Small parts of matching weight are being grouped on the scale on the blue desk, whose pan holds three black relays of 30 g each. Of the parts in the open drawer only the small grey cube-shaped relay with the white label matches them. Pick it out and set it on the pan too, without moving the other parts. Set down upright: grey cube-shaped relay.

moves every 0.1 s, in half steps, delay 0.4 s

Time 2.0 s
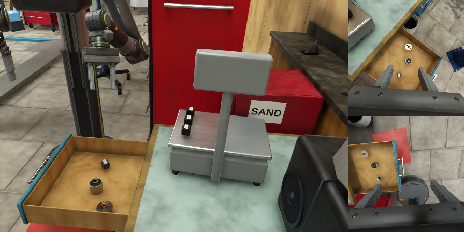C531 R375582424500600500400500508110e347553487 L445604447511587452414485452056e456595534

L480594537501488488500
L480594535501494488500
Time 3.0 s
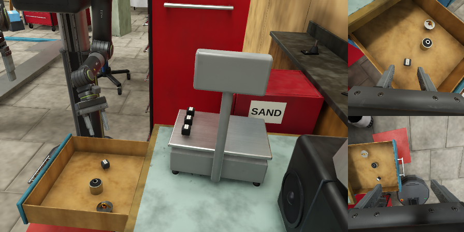C531 R375582424500600500400500508110e347553487 L433658462532584456420499440051e418600559

L515538481
R496498504 L507520490
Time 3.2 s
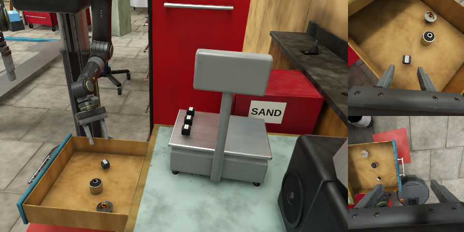C531 R375582424500600500400500508110e347553487 L433668461532584456419500442051e420600555

L502506496
L500498500
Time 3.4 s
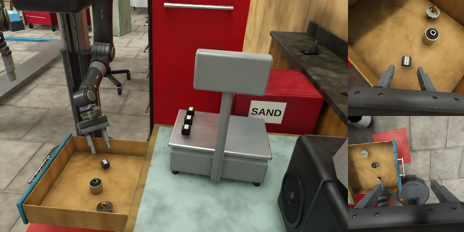C531 R375582424500600500400500508110e347553487 L436675458532584456419500442051e423601550

hold
hold
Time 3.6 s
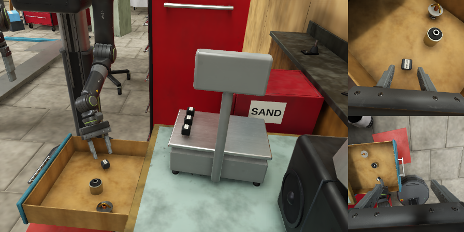C531 R375582424500600500400500508110e347553487 L437678456532584456419500442051e425601547

hold
L498498502
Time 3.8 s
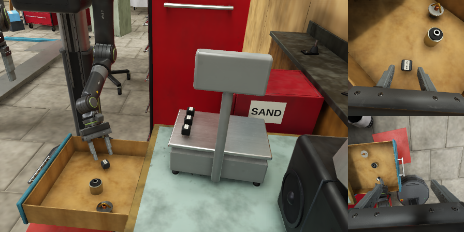C531 R375582424500600500400500508110e347553487 L437678456532584455419500442051e425601547

L496496504
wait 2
L500500500
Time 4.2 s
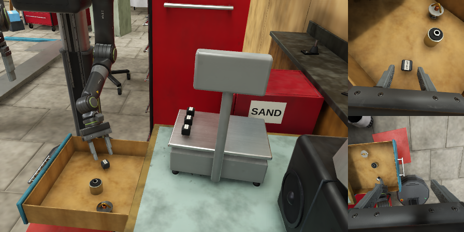C531 R375582424500600500400500508110e347553487 L437678456532584455419500442051e425601547

L504510494500502500500
L507522488
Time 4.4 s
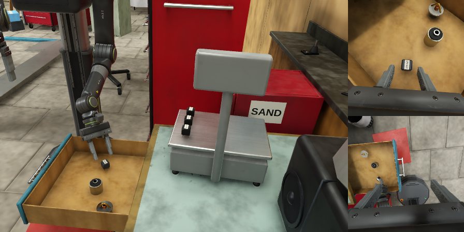C531 R375582424500600500400500508110e347553487 L436677456532584456419500442051e425601547

L509526485
L507524486
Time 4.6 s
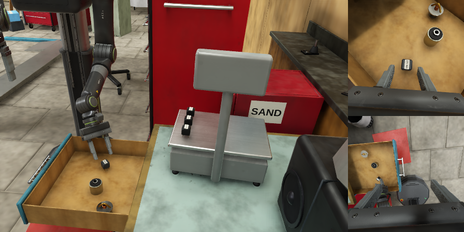C531 R375582424500600500400500508110e347553487 L437678456532584456419500442051e425601547

L505520490
L506514494
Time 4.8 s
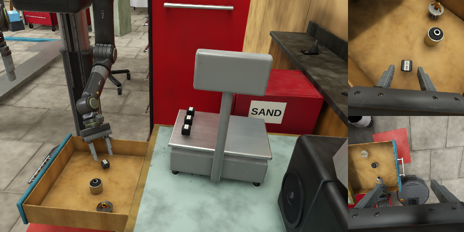C531 R375582424500600500400500508110e347553487 L437680455532584455418500442051e426601544

hold
L500500500
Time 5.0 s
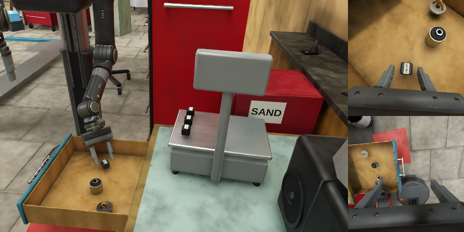C531 R375582424500600500400500508110e347553487 L438683453531584455418500442051e427600541

hold
hold
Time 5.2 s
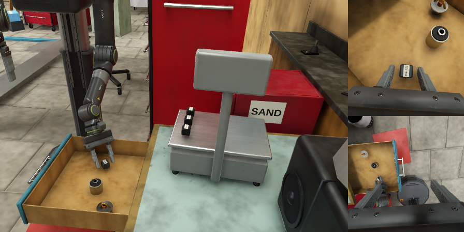C531 R375582424500600500400500508110e347553487 L439685452531584455418500442051e427600539

L498498502500500500460
L498498502500500500460
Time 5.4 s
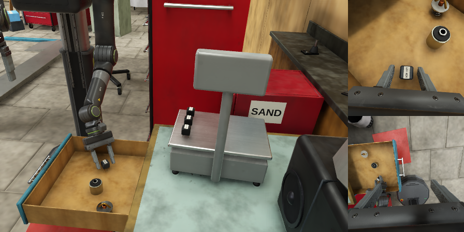C531 R375582424500600500400500508110e347553487 L439685452531584455418500442051e428600538

L498498502500500500460
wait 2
L498498502498500500460
L498498502498500500472
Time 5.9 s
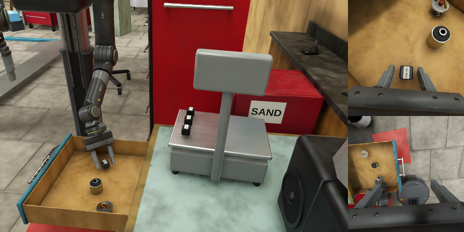C531 R375582424500600500400500508110e347553487 L439685452531584455418500442051e428600538

hold
hold
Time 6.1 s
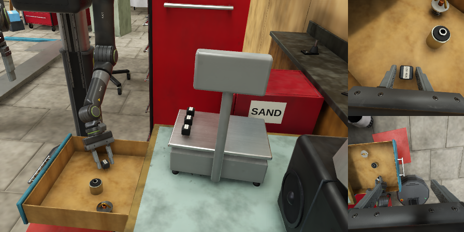C531 R375582424500600500400500508110e347553487 L439685452531584455418500442028e428600538

hold
hold
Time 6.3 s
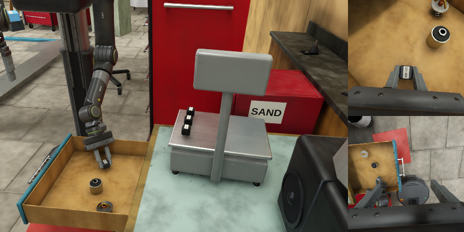C531 R375582424500600500400500508110e347553487 L439685452531584455418499442027e428600538

hold
L493482510
L487462519
L480444529500500498500
L480430533
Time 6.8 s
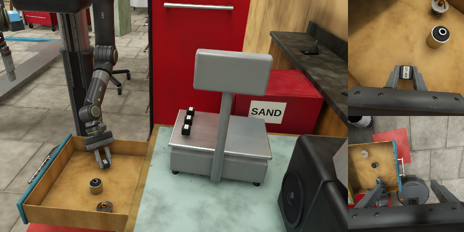C531 R375582424500600500400500508110e347553487 L439685452531584455418500442027e428600538

L507426518500494498500
L544428495500490498500
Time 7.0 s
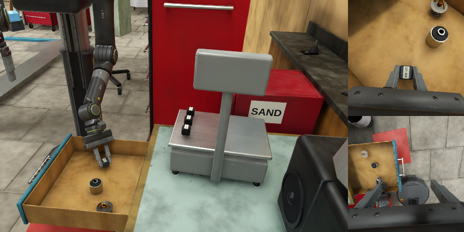C531 R375582424500600500400500508110e347553487 L438682453531584455418499442027e426601543

L567432478500488498500
L578436469500486500500
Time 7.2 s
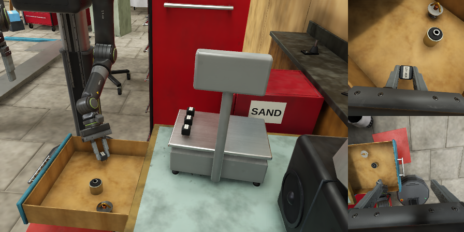C531 R375582424500600500400500508110e347553487 L436674457531584455418500442027e424601550

L578434469500486500500
L574430471498486500500
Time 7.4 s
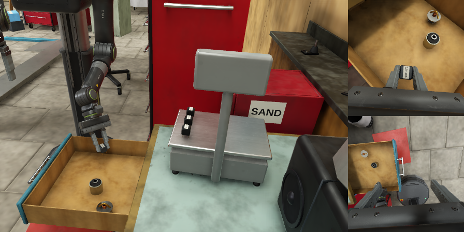C531 R374582424500600500400500508110e347553487 L440666457534583456420500439027e426601552

L572428472498488500500
L570426472500490500500
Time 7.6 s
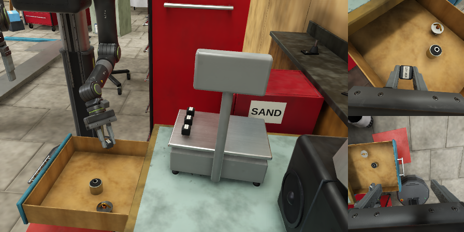C531 R375582424500600500400500508110e347553487 L448660453536583458424500435027e433601549

L569424474500490500500
L567424474500490500500
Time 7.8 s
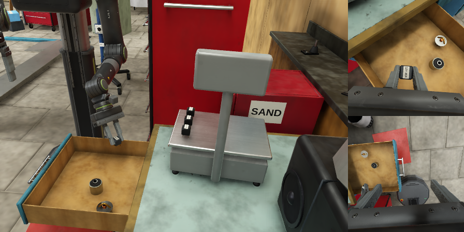C531 R375582424500600500400500508110e347553487 L457652450538583459427500432027e440600546

L567422476500490500500
L567420480500492498500
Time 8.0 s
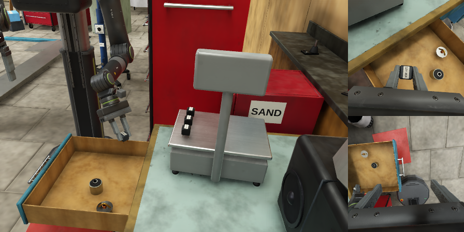C531 R375582424500600500400500508110e347553487 L465644447539583461430499429027e449598542

L565418480500494498500
L565420482500494500500
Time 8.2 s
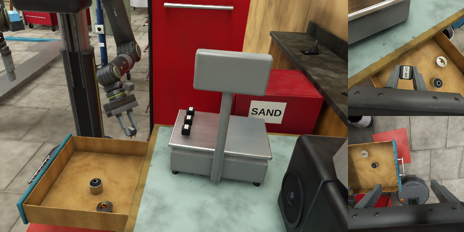C531 R375582424500600500400500508110e347553487 L472636444540583462432499426027e457595538

L567422482500494500500
L571426484500494498500
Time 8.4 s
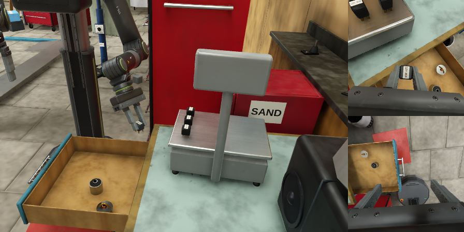C531 R375582424500600500400500508110e347553487 L480628441542583464435499424027e466591534

L577430481502496498500
L581438479
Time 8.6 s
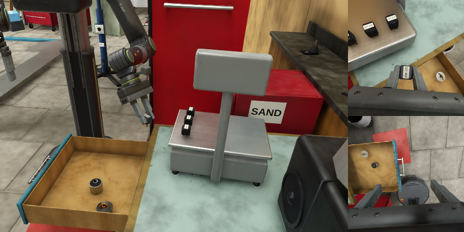C531 R375582424500600500400500508110e347553487 L487619439542583465437499423027e474585530

L587456477500502500500
L593474474500506502500
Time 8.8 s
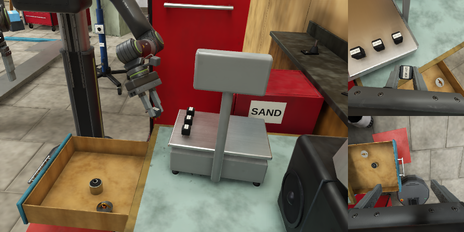C531 R375582424500600500400500508110e347553487 L495611437544583466438500421027e482579527

L594496472500512504500
L590514472498518502500
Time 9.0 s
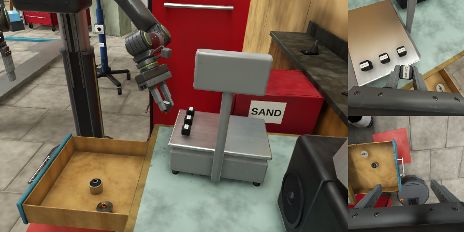C531 R375582424500600500400500508110e347553487 L504605434544583467439501421027e489572524

L579532477498522500500
L565542484498524498500
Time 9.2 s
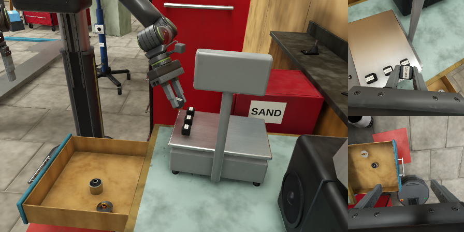C531 R375582424500600500400500508110e347553487 L515602431543584466437500422027e494565523

L547542489498522498500
L532538492498520496500
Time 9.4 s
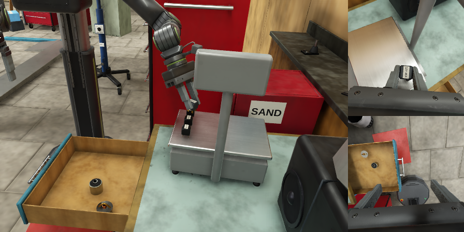C531 R375582424500600500400500508110e347553487 L525604427539585464432499426027e496561521

L518534497500516496500
L506528500500510498500
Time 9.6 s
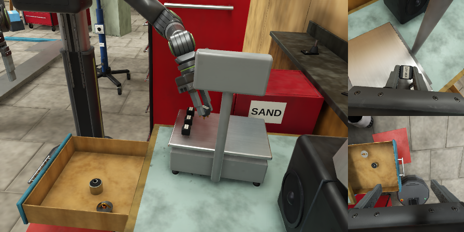C531 R375582424500600500400500508110e347554487 L533608425536585460426499432027e496560519

L500512500500504498500
hold
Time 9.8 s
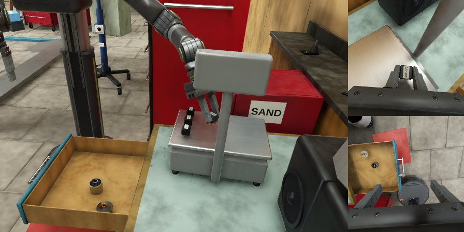C531 R375582424500600500400500508110e347554487 L537613424533584457421499438027e495560518

L496498504
hold
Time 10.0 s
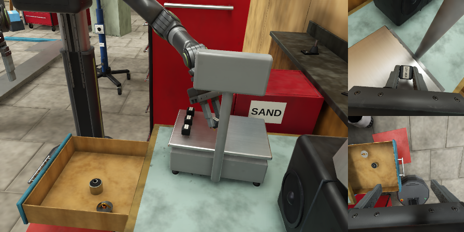C531 R375582424500600500400500508110e347554487 L539616423532584456419500441027e494561516

hold
hold
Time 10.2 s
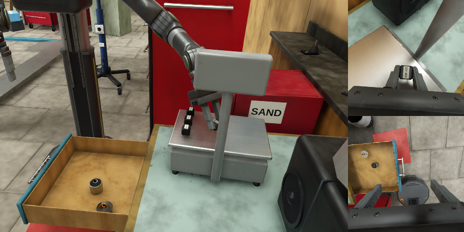C531 R375582424500600500400500508110e347554487 L539616423532584456419501442027e494561516

hold
hold
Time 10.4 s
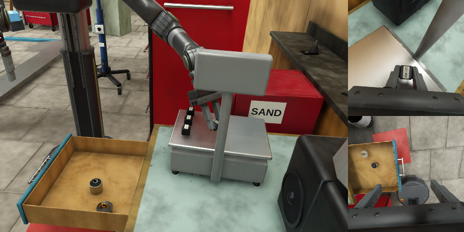C531 R375582424500600500400500508110e347554487 L538617423532584456419501442027e494561516

hold
L496508504
L496522504
L498528502
L498524502
L498516502
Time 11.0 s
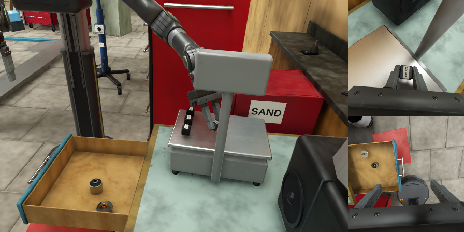C531 R375582424500600500400500508110e347554487 L538617423532584456419501442027e494562516

L496510502
L496504504
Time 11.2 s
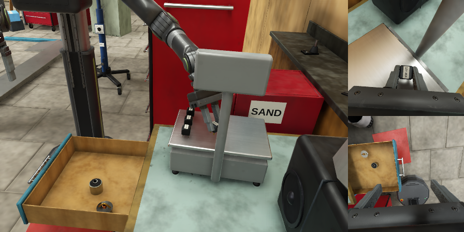C531 R375582424500600500400500508110e347554487 L538620423532584456419501442027e492563515

L498500504
L498498504
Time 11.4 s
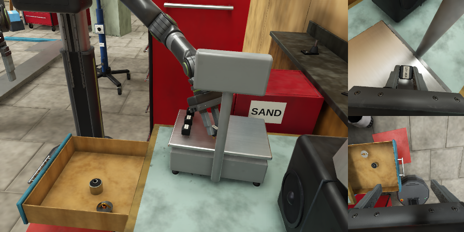C531 R375582424500600500400500508110e347554487 L538623423532584456419501442027e491563514

hold
hold
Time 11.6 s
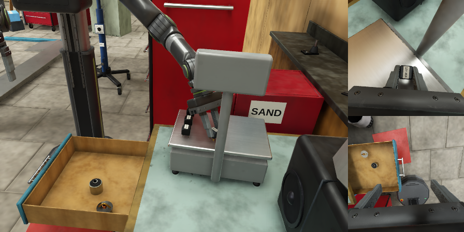C531 R375582424500600500400500508110e347554487 L538625423532584456419501442027e491564514

L498496502500500500529
hold
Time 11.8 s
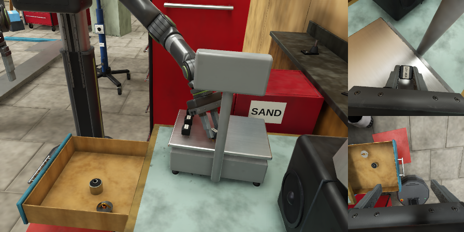C531 R375582424500600500400500508110e347554487 L538625423532584456419501442027e491564514

hold
hold
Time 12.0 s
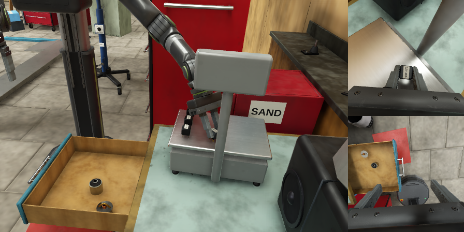C531 R375582424500600500400500508110e347554487 L538625423532584456419501442027e491564514

hold
hold
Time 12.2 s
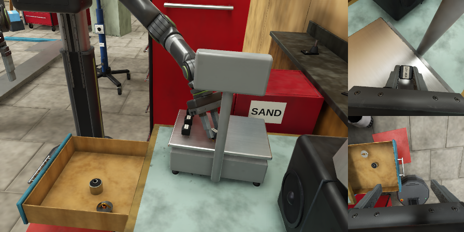C531 R375582424500600500400500508110e347554487 L538625423532584456419501442027e491564514

hold
hold
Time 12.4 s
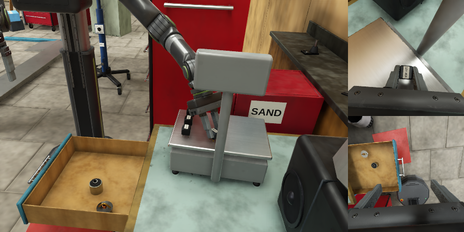C531 R375582424500600500400500508110e347554487 L538625423532584456419501442028e491564514

L494488506
L493472510
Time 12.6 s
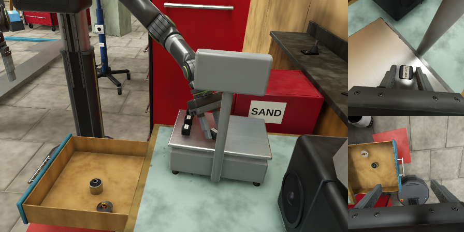C531 R375582424500600500400500508110e347554487 L538625423532584456419501442056e491564514

L491450515
L487434519
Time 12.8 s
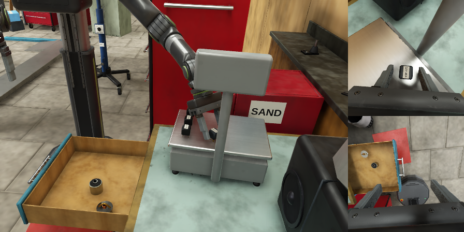C531 R375582424500600500400500508110e347554487 L538625423532584456419501442056e491564514

L485426521
L485424521
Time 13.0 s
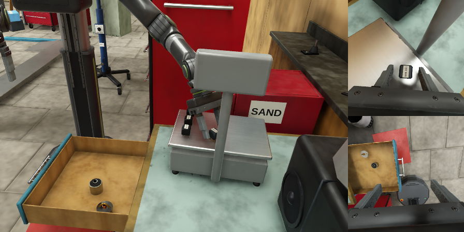C531 R375582424500600500400500508110e347554487 L538622424532584456419501442056e492563516

L487432517
L489444515
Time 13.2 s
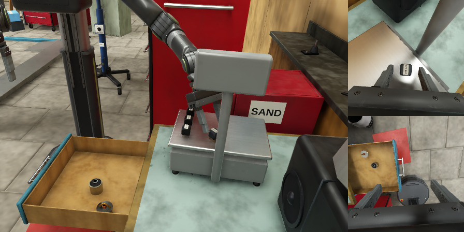C531 R375582424500600500400500508110e347554487 L537616426533584456419501442056e496561520

L493464510
L496484506
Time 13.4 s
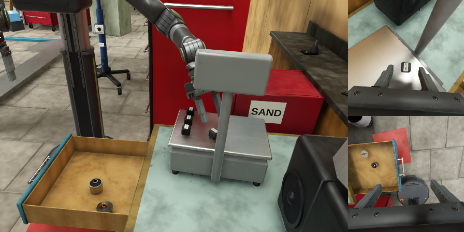C531 R375582424500600500400500508110e347554487 L535608428533584456419501442056e499558524

hold
hold
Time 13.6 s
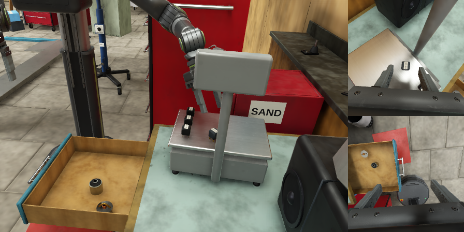C531 R375582424500600500400500508110e347553487 L534601429533584456419501442056e502554526

hold
hold
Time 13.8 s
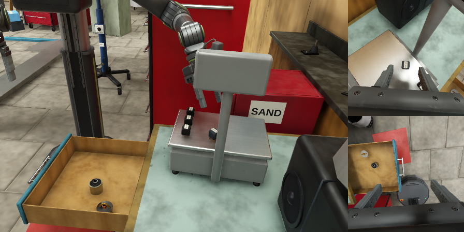C531 R375582424500600500400500508110e347553487 L534600430532584456419501442056e503553527

hold
hold
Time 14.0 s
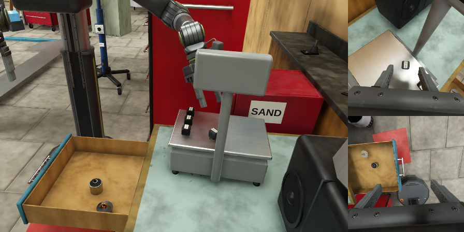C531 R375582424500600500400500508110e347553487 L534600430532584456419501442056e503553527

hold
hold
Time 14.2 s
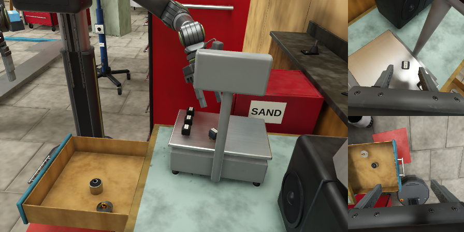C531 R375582424500600500400500508110e347553487 L534600430532584456419501442056e503553527

hold
hold
